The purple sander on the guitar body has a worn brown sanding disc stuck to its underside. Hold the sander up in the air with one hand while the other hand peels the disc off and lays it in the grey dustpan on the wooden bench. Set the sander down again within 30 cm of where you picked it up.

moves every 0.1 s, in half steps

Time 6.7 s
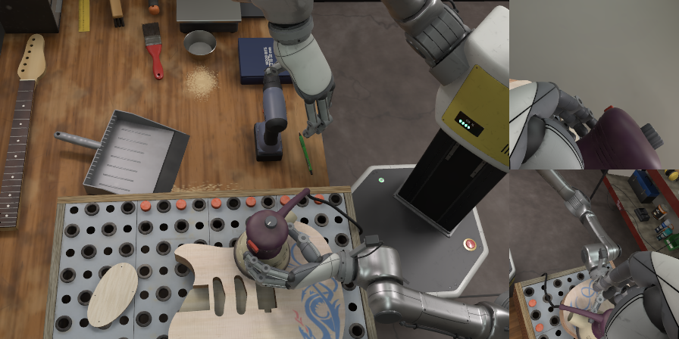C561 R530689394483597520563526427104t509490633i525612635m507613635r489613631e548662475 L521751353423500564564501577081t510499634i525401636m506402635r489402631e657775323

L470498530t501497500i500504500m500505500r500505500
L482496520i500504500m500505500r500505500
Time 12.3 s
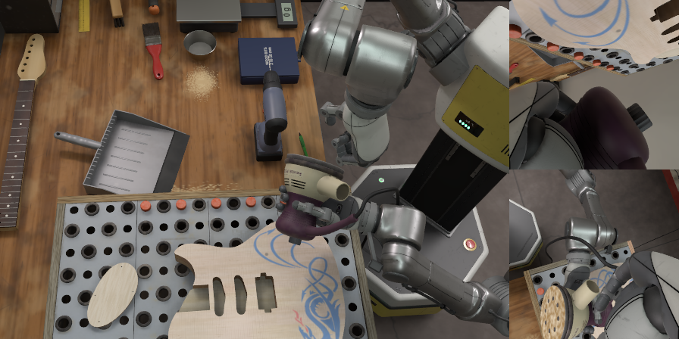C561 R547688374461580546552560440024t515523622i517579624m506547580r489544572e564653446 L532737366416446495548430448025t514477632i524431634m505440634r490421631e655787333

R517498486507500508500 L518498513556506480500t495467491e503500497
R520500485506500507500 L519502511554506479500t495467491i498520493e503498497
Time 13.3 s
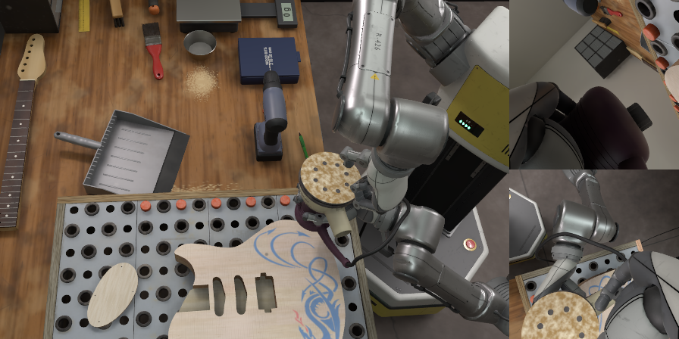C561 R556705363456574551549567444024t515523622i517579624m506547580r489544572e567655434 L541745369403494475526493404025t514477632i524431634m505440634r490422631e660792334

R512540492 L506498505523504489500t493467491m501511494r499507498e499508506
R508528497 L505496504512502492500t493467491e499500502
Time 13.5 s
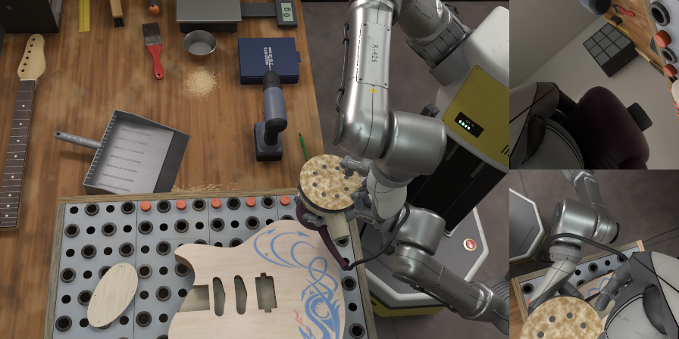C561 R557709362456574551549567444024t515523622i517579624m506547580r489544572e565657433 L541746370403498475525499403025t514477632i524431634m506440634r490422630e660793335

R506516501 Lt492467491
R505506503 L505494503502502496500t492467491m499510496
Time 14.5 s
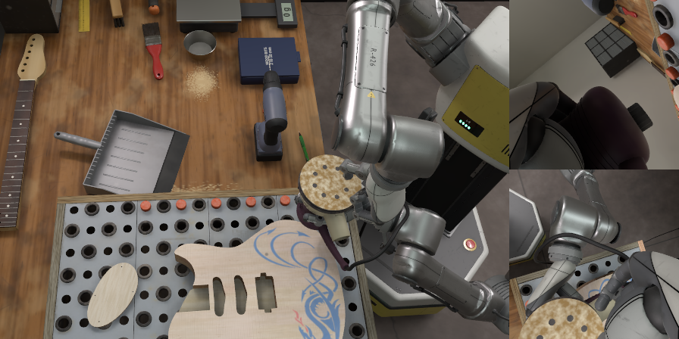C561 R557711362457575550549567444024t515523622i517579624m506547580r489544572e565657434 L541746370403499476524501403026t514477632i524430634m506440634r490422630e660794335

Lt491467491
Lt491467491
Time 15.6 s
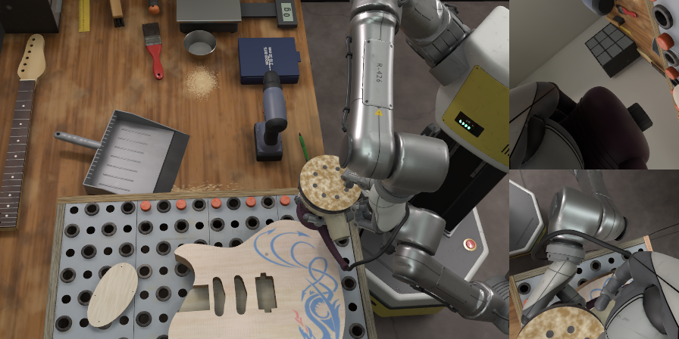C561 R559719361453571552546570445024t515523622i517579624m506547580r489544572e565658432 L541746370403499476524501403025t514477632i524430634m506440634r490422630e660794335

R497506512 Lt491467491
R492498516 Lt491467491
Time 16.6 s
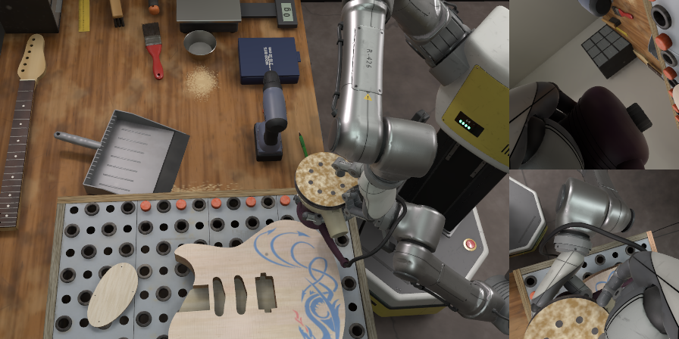C561 R555717366453572551546569445028t515523622i516587625m506547580r489544572e563657437 L541746370403500475525498403025t514476632i525431634m506439634r491419631e659792335

R498490508501500503500i502484497 Lt503465490
R498490508i503483496 Lt503465490
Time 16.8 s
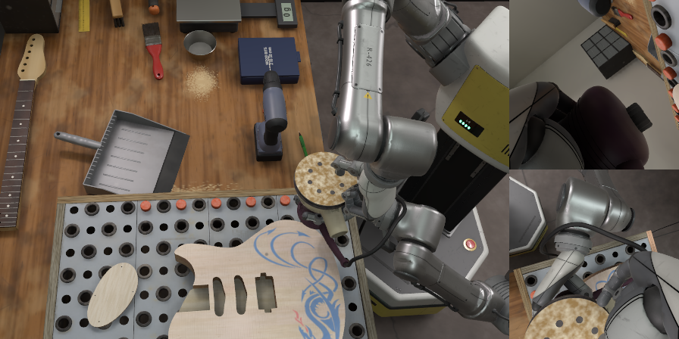C561 R554716366453572551546570445028t515523622i516587625m506547580r489544572e563657437 L541746370403500475525498403025t514476632i526431634m507439634r491419631e659792335

R501490507i503481496 Lt503466490
R501490507i503481495 Lt503466490
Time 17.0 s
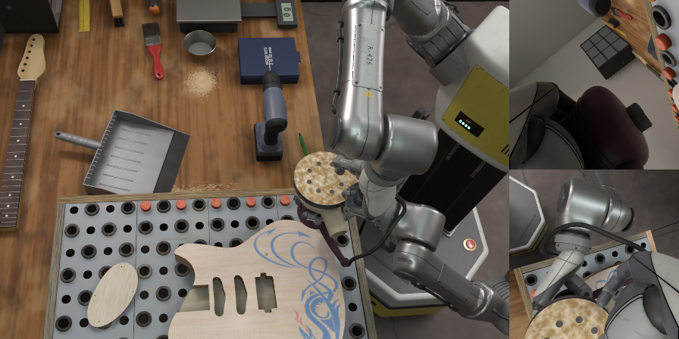C561 R554715366453572551546570445026t515523622i516583624m506547580r489544572e563656437 L541746370403501475525497403025t514476632i526431634m507439634r491419631e659792335

R499490506 Lt503466490
R503490503i499505501 Lt503465490
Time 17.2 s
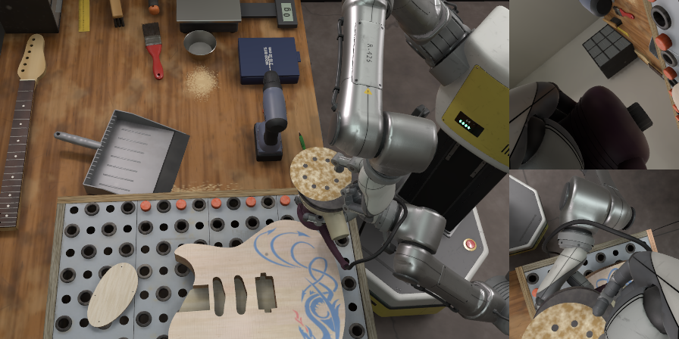C561 R554715367453571552545570445019t515523622i519569621m507547580r489544572e563656438 L541746370403500476524499403025t514476632i525431634m507440634r490420631e660793335

Ri498509503 Lt503465490
R505494503i498509503 Lt503465490
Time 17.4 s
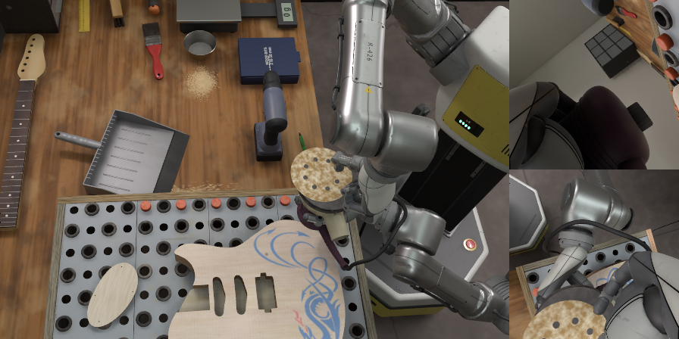C561 R554714367452571552545570445022t515523622i517574623m507547580r489544572e563656438 L541746370403499476524500403025t514476632i525431634m507440634r490420631e660793335

Lt503465490
Lt503465490
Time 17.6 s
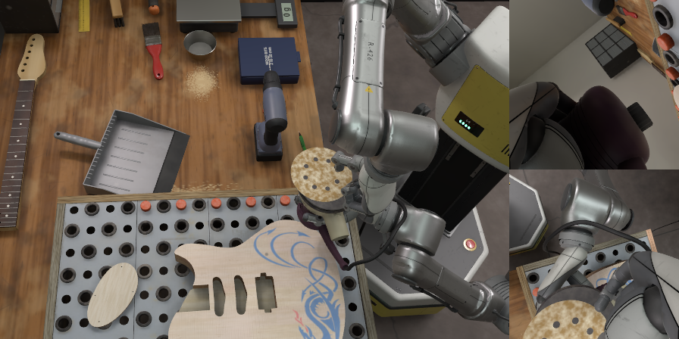C561 R554714367452571552545570445024t515523622i517578624m507547580r489544572e563656438 L541746370403499476524501403025t514476632i525431634m507440634r490420631e660794335

R504498502 Lt503465490
Lt503465490
Lt503465490
R503496503498500499500 Lt503465490
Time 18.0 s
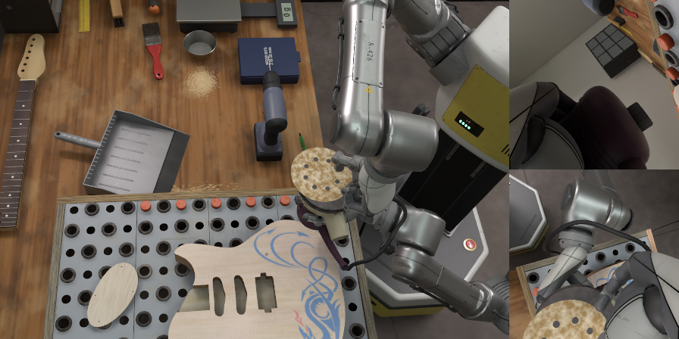C561 R554714367452571552545570445024t515523622i517578624m507547580r489544572e563656438 L541746370403499476524501403025t514476632i525431634m507440634r490420631e660794335

R498494508493500492500 L504492502t503465490
R492492516483500485500 Lt503465490
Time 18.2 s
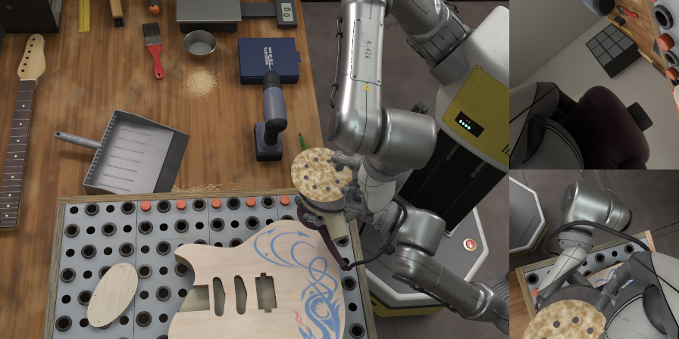C561 R554713367454573550547568444024t515523622i517578624m507547580r489544572e562656440 L541746370403499476524501403025t514476632i525431634m507440634r490420631e660794335

R480490528472500476500 Lt503465490
R472486536463500465500 Lt503465490
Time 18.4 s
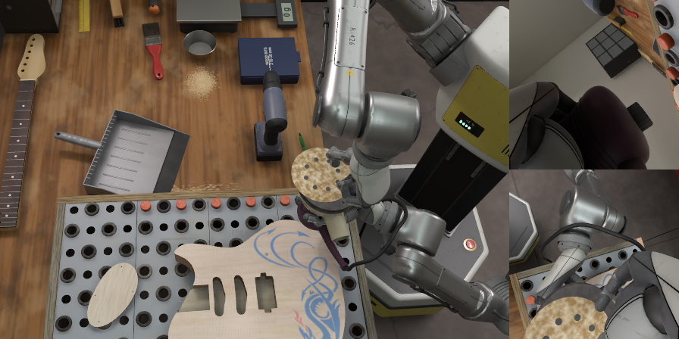C561 R552713369460581543552558438024t515523622i517579624m507547580r489544572e557658447 L541746370403499476524501403025t514476632i525431634m507440634r490420631e660794335

R469486538457500460500 Lt503465490
R471488539455500459500 Lt503465490
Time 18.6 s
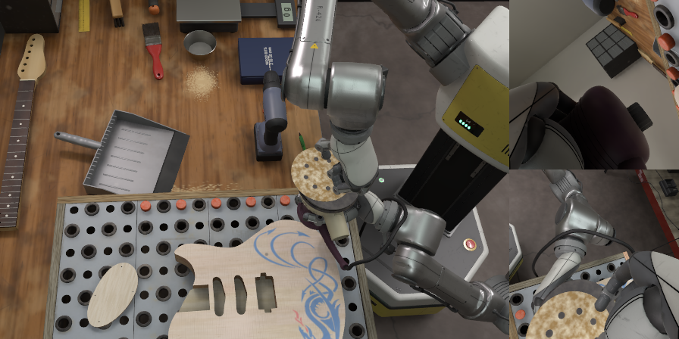C561 R549712373473592529560539430024t515523622i517579624m507547580r489544572e549662459 L541746370403499476524501403025t514476632i525431634m507440634r490420631e660794335

R473490538456500462500 Lt503465490m499509496
R474492537456498462500e449566595 Lt503465490
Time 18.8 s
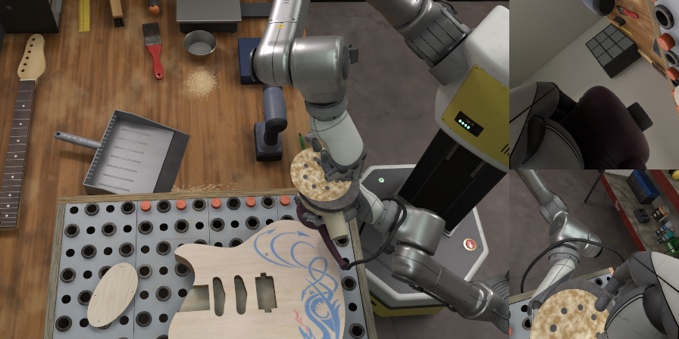C561 R546711376487598513564519425024t515523622i517579624m507547580r489544572e542668470 L541746370403499476524501403025t514476632i525431634m507439634r490420631e660794335

R475492535456498462500e458570591 Lt503465490
R474494537455500459500e463574584 Lt503465490
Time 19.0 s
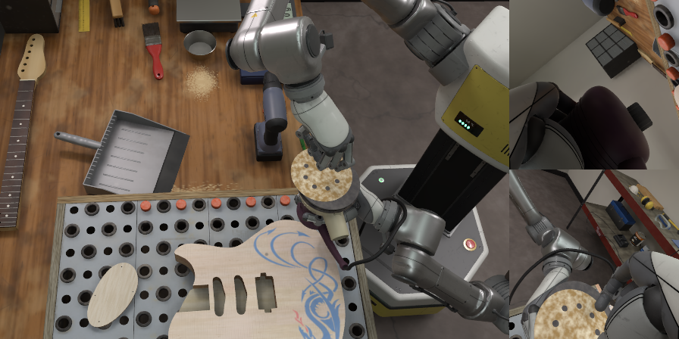C561 R543711379500600497566497425024t515523622i517579624m507547580r489544572e538675481 L541746370403499476524501403025t514476632i525431634m506439634r490420631e660794335

R474496537455500459500 Lt503465490
R475500535456500462500 Lt503465490
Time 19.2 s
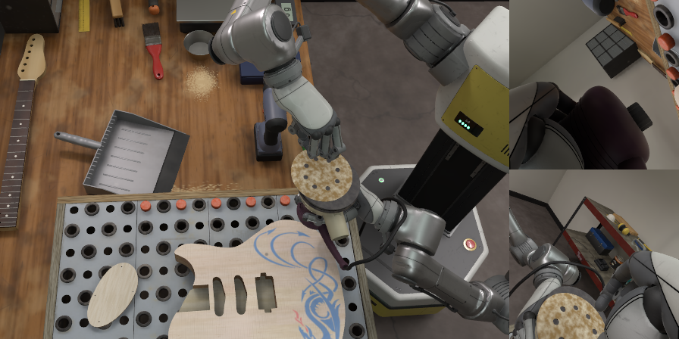C561 R541710382515597480564475427024t515523622i517579624m507547580r489544572e535683490 L541746370403499476524501403025t514476632i525431634m506439634r490420631e660794335

R477510531456500462500 Lt503465490
R480522528455498459500 Lt503465490
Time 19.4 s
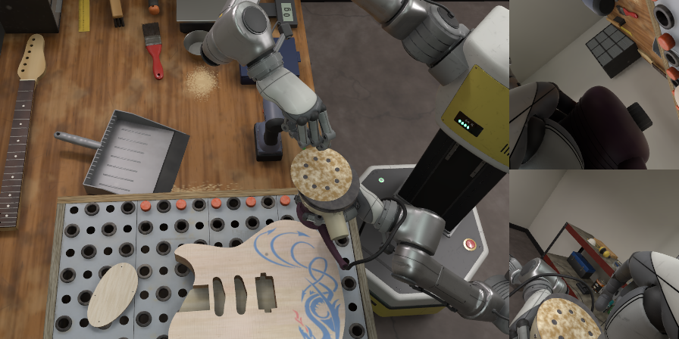C561 R538711385528589465559455433024t515523622i517579624m507547580r489544572e533691498 L541746370403499476524501403025t514476632i525431634m506439634r490420631e660794335

R484534526455498459500 Lt503465490
R485542522456500462500 Lt503465490
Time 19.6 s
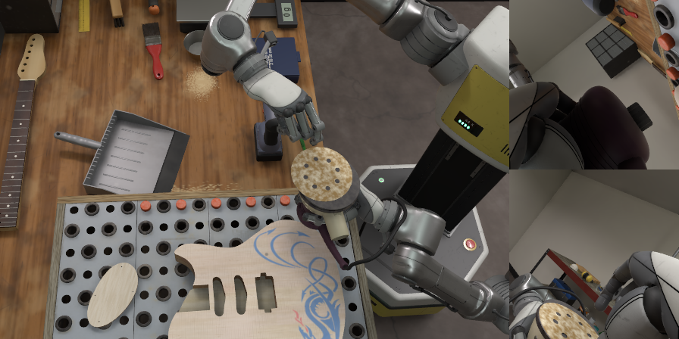C561 R536714387541577452551437442024t515523622i517579624m507547580r489544572e532698504 L541746370403499476524501403025t514476632i525431634m506439634r490420631e660794335

R487544518456500462500 Lt503465490
R491542514458500463500 Lt503465490
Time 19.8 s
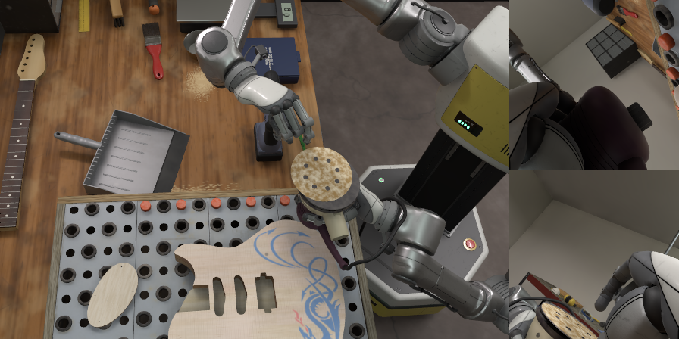C561 R535718389551562440542422454024t515523622i517579624m507547580r489544572e532703507 L541746370403499476524501403025t514476632i525431634m506439634r490420631e660794335

R497532507467500471500e489528495 Lt503465490
R504520502480500482500 Lt503465490
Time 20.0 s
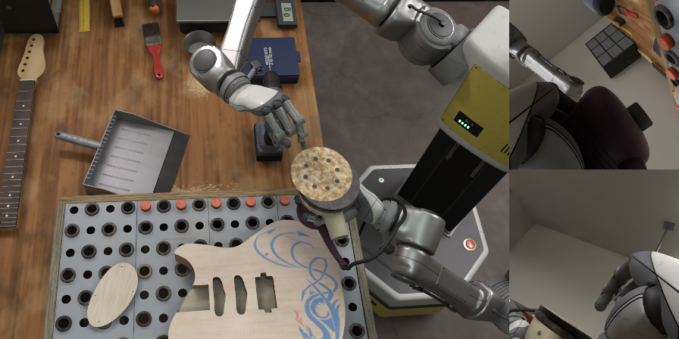C561 R534721389557548433532412464024t515523622i517579624m507547580r489544572e531707508 L541746370403499476524501403025t514476632i525431634m506439634r490420631e660794335

R507508499491500491500 Lt503465490
R507502499496500498500 Lt503465490
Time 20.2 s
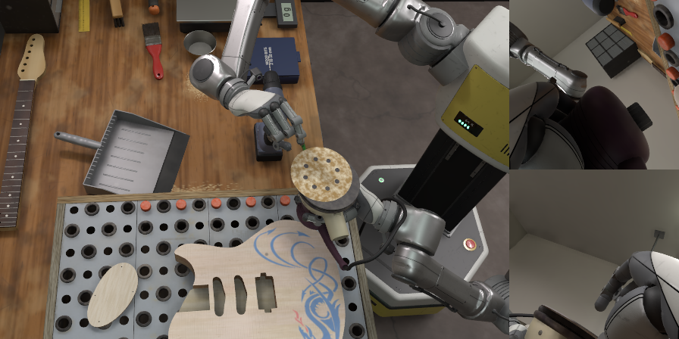C561 R534722389558543431528410468024t515523622i517579624m507547580r489544572e530707507 L541746370403499476524501403025t514476632i525431634m506439634r490420631e660794335

Lt503465490
R504498502 Lt503465490
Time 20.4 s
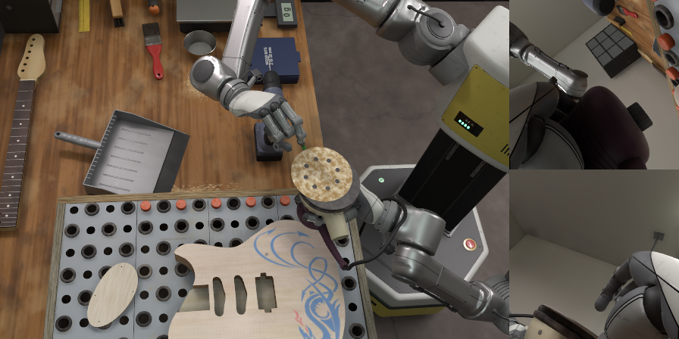C561 R534722389558542431529409469024t515523622i517579624m507547580r489544572e530708507 L541746370403499476524501403025t514476632i525431634m506439634r490420631e660794335

R504498500t500503500i500497500 Lt503465490
R509498495t501506500i501494500 Lt502465490
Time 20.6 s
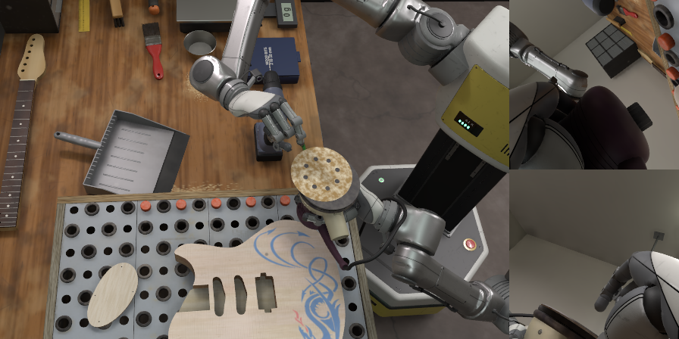C561 R534722389558542431529409469022t515524622i517577624m507547580r489544572e530708507 L541746370403499476524501403025t514476632i525431634m506439634r490420631e660794335

R516496490500498500500 Lt502465490
R521496483t501505500i501494500 Lt502465490
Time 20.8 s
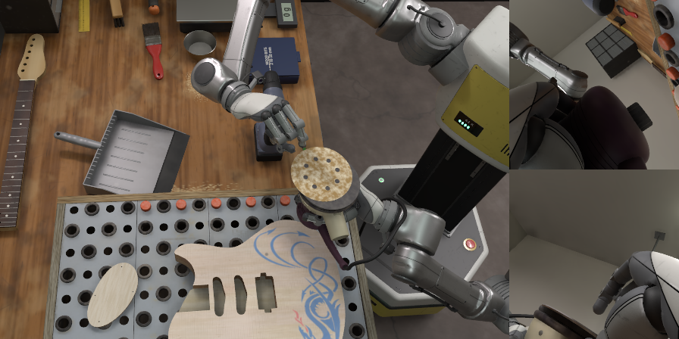C561 R536722387559542431529409469016t516528622i518573624m507547580r489544572e530708506 L541746370403499476524501403025t514476632i525431634m506439634r490420631e660794335

R525498479t501505500i501494500 Lt502465490
R525498479t501505500i501494500 Lt502465490
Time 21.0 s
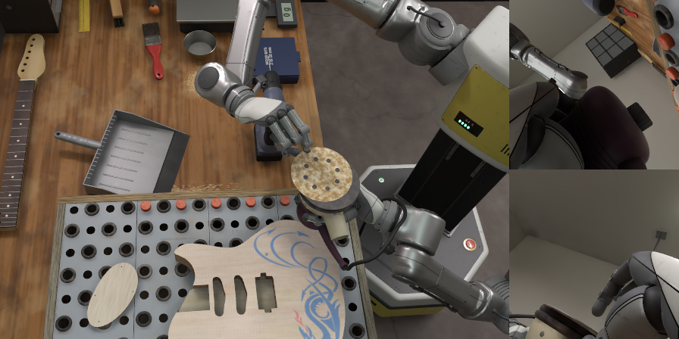C561 R538722385559542431529409469011t516531622i518569624m507547580r489544572e529708505 L541746370403499476524501403025t514476632i525431634m506439634r490420631e660794335

R522496481500500500500t501505500i500494500 Lt502465490
R516496490t501505500i500494500 Lt502465490
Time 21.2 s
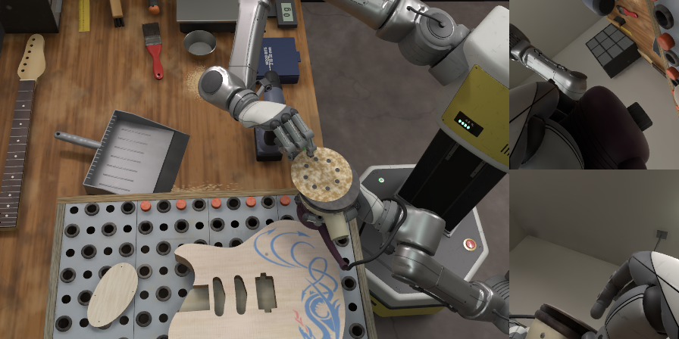C561 R540722383559542432529409469006t517534622i518566624m507547580r489544572e529708504 L541746370403499476524501403025t514476632i525431634m506439634r490420631e660794335

R511496496t501505500i500494500 Lt502465490
Rt501505500i501494500 Lt502465490
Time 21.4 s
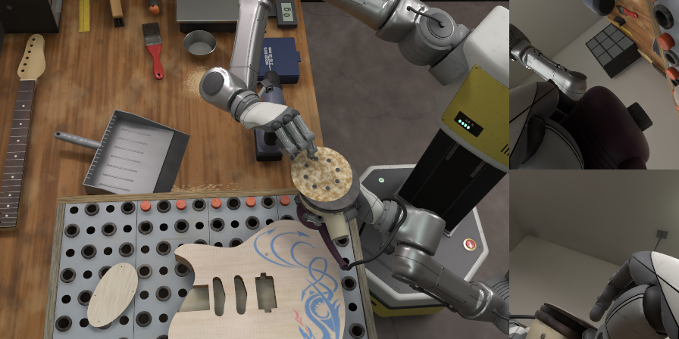C561 R540722382559542432529409469001t517537622i519563624m507547580r489544572e529708503 L541746370403499476524501403025t514476632i525431634m506439634r490420631e660794335

Rt501505500i501494500 Lt502465490r499506499
Rt501505500i501494499 Lt502465490
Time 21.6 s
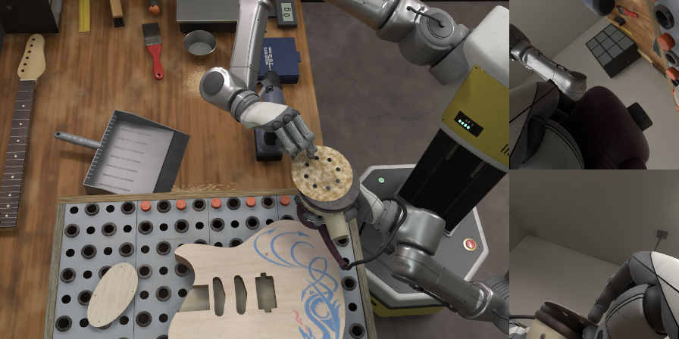C561 R540722382559542431529409469000t518540622i519559625m507547580r489544572e529708503 L541746370403499476524501403025t514476632i525431634m506439634r490420631e660794335

Rt501505500i501495499 Lt502465490
Rt500501500i500499499 Lt502465490
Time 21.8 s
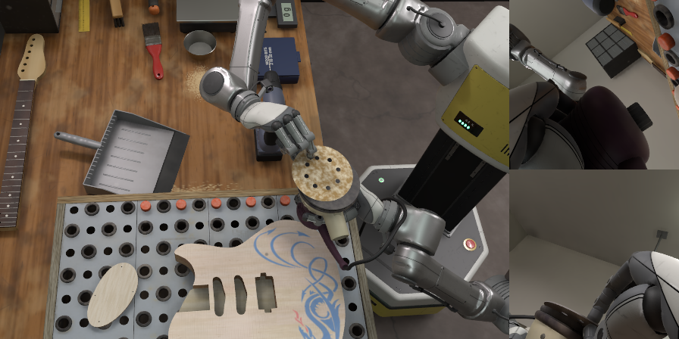C561 R540722382559542431529409469000t518542623i520558625m507547580r489544572e529708503 L541746370403499476524501403025t514476632i525431634m506439634r490420630e660794335

Rt500504498i500495497m500500499r500500499 Lt502465490
Rt501509496i502490495m500500497r500500497 Lt502465490
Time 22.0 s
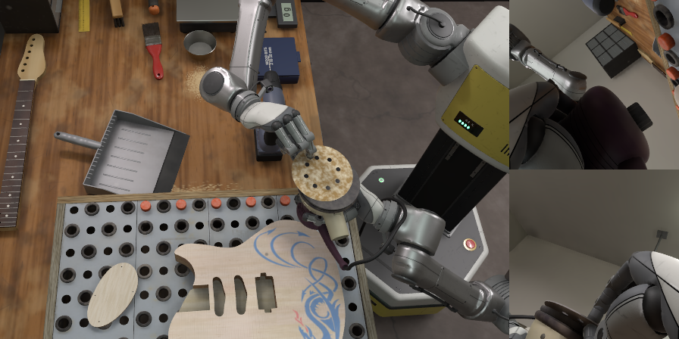C561 R540722382559542431529409469000t518542622i519558624m507547579r489544571e529708503 L541746370403499476524501403025t514476632i525431634m506439634r490420630e660794335

Rt501512495i502488494m500500496 Lt502465490
R504494502t501511495r500500497 Lt502465490
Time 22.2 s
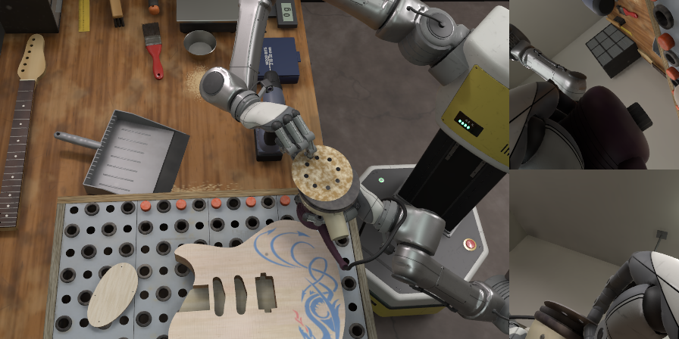C561 R540722382559542431529409469000t518542622i519557624m507547577r489544569e529708503 L541746370403499476524501403025t514476632i525431634m506439634r490420630e660794335

R504486502t501512495m500500497r500500497 Lt502465490
R502468505503500503500t501512495m500500497r500500497 L504492502500500496500t502465490
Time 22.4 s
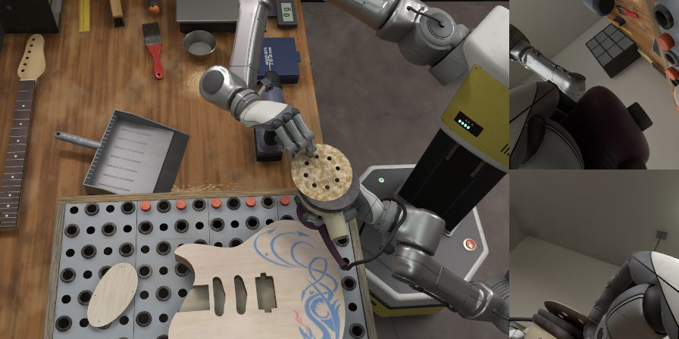C561 R540720383559542432529409469000t518543622i519557624m507547575r489544567e529708503 L541746370403499476524501403025t514476632i525431634m506439634r490420630e660794335

R501446507506500505500t501511496m500500497r500500497 Lt502465489
R500420509513500510500t501511496m500500497r500500497 Lt502465489i497521493
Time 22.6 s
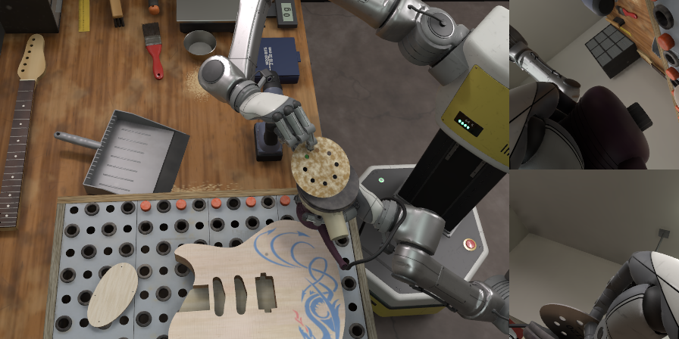C561 R539714383558546433531411466000t519544622i520556624m507547573r489544565e530706504 L541746370403499476524500403025t514476631i525431634m506439634r490420630e660793335

R500408509519500516500t500510496i502489494m500500497r500501497 Lt502465490
R501420507519500516500t500509496m500500497r500501497 Lt502466490
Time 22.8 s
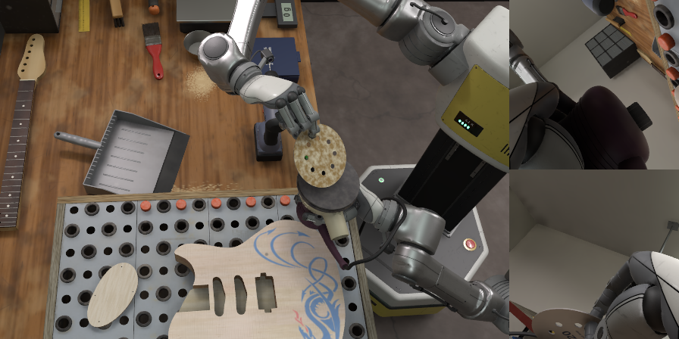C561 R539705384555554437536416459000t519544622i520556624m507547571r489544563e531702505 L541746370403499476524500403025t514476632i524430634m506439634r490420630e660793335

R502444505513500510500t500509496m500500497e505472489 L504494500t502466490
R501470503t500509496m500501497r500501498 Lt502466490
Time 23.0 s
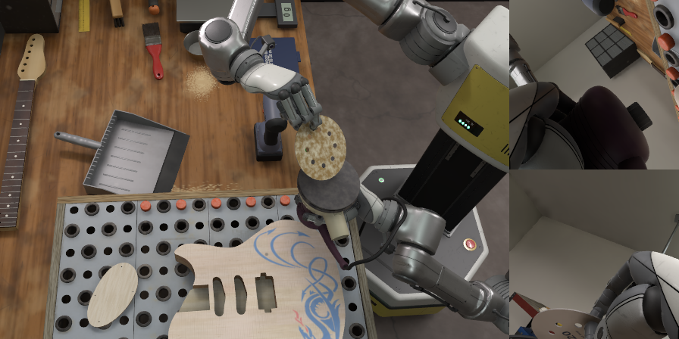C561 R538700385554559439539419456000t519544621i520556624m507547569r489545562e532699504 L541746370403499476524500403025t514476632i524430634m506439634r490420630e660793335

R504490502502502501500t500510496 Lt502466490
Rt500510496m500501499r499501499 Lt502466490
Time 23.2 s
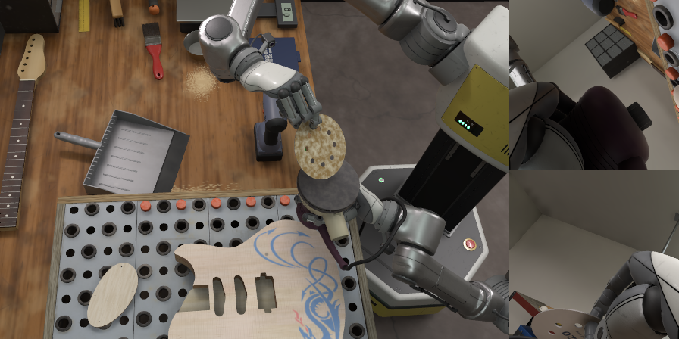C561 R538700385553559439538419455000t519544621i520556624m507548568r489546561e532699504 L541746370403499476524500403025t514476632i524430634m506439634r490420630e660793335

R505498503500500500500t500510496r499501499 Lt501466490
Rt500510496 Lt501466490
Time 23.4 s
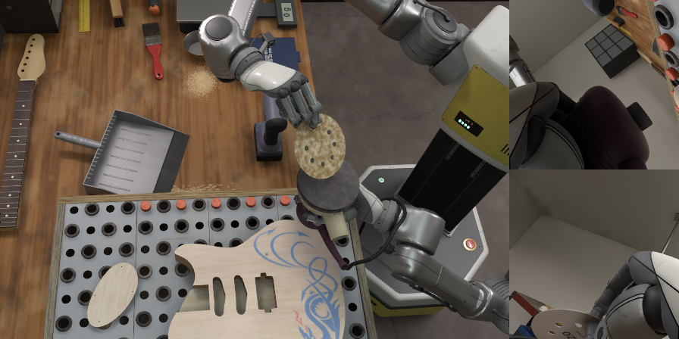C561 R538700385553559439538419455000t519544621i520556624m507548568r488546560e532699505 L541746370403499476524500403025t514476632i524430634m506439634r490420630e660793335

Rt500510496 Lt501466490
R504496500t500510496 Lt501466490
Rt500510496 Lt501466490
R500496504500502500500t500509496 Lt501466490
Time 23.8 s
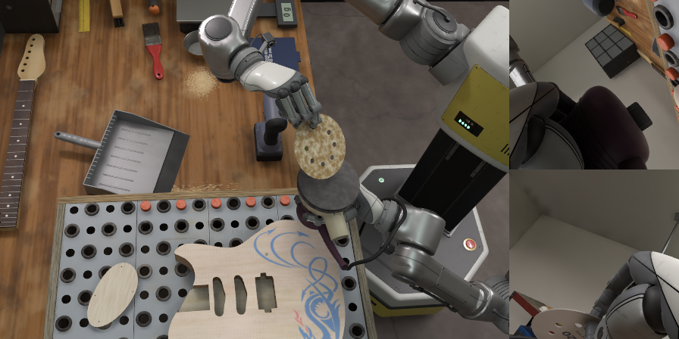C561 R538700385553559439538419455000t519544621i520556624m507548568r488546560e532699504 L541746370403499476524500403025t514476632i524430634m506439634r490420630e660793335

R489496510502506501500t500509496 Lt501466490
R470494521504514502500t500510496 Lt501466490
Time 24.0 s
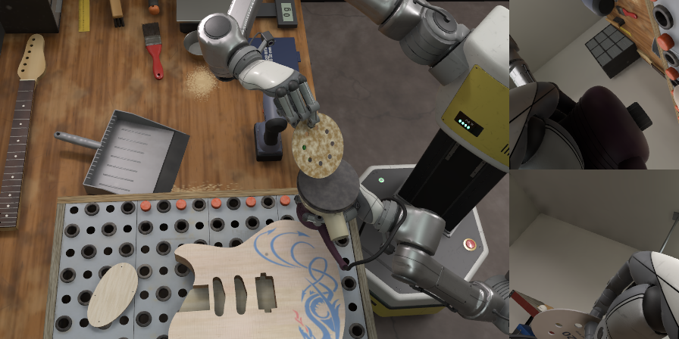C561 R537700386552559439538419454000t519544621i520556623m507548568r488546560e532699506 L541746370403499476524500403025t514476632i524430634m506439634r490420630e660793335

R450492532505520503500t500510497 L504492502499500497500t501466490
R432492541508528502500t500510497 L502490501491498500500t501466490
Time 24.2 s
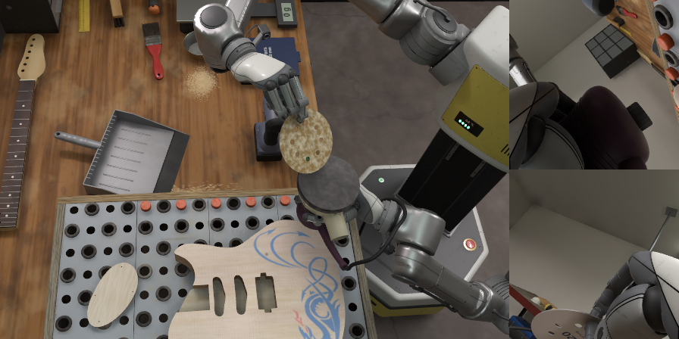C561 R531700389547561436535421450000t519544621i520556624m507548568r488546560e534699509 L541746370403499476524500403025t514476632i524430634m506439634r490420630e660793335

R419492546508534502500t500510496 L498488499481498502500t501466490
R413490550510536502500t500509496 L495486497470498508500t501466490
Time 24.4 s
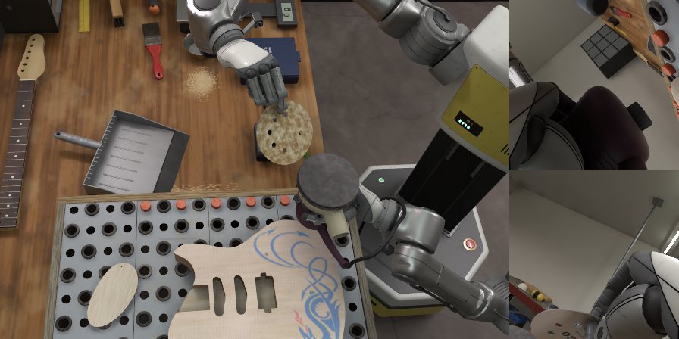C561 R521699393539563433528422444000t519544622i520556624m507548568r488546560e536700514 L540745370403496476525494403025t514476632i524430634m506439634r490420630e660792334

R412490552511536501500t500509496 L492484494459496512500t501466490
R413490550511536501500t500509497 L488482492454494514500t501466490
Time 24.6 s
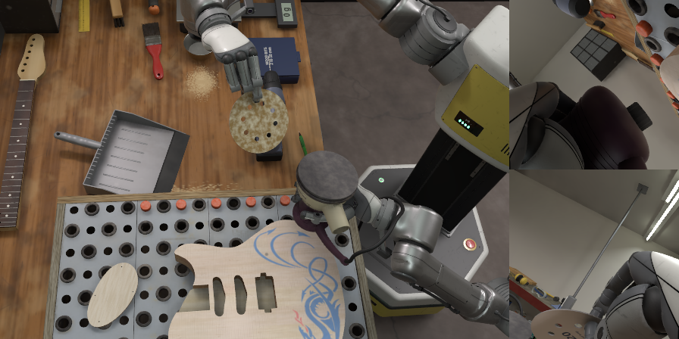C561 R510699399530566431520425437000t519544621i520556624m507548568r488546560e538700517 L539744369404486476527481406025t514476632i524430634m506439634r490420630e659790332

R413490550510536502500t500509497 L488480492451494515500t501466490
R414490548510536502500t500509497 L488478492449494514500t500466490
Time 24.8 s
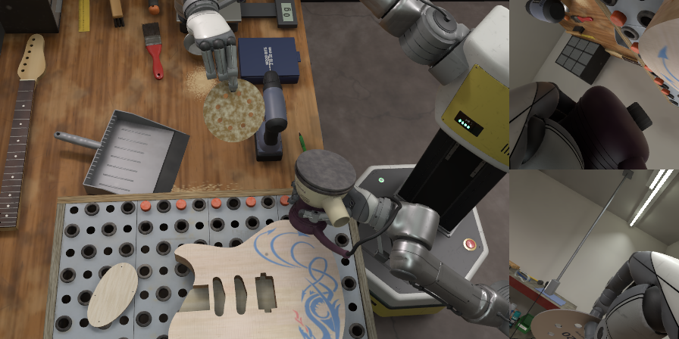C561 R500698404520568430512427432000t519544622i520556624m507548568r488546560e539700520 L537742368406475477531466411025t514476631i524430634m506439634r490420630e659786329

R415494549510534502500t500509496 L486478491449494514500t500466490e494458471
R419508546510532502500t500509496 L486478491449494516500t500466490e496456471
